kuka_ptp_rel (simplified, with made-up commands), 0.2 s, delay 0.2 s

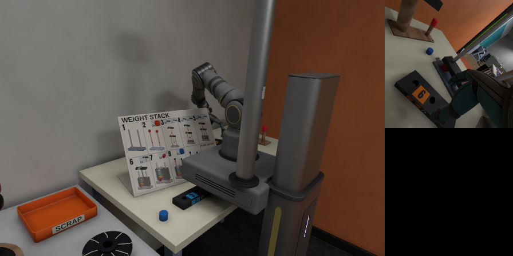R joints 9 60 -34 73 0 75 126, 397 -299 85, 0 0 -100, -94 -35 0, 69, tips 13 -1 104, 17 80 105, 3 80 105. Torso joints 589. Base. Camera -386 759 515, 64 -71 -30, -73 -68 5

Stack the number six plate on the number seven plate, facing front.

PTP_REL {A1 0.00, A2 0.06, A3 -0.01, A4 0.08, A5 0.04, A6 -0.13, A7 0.00}
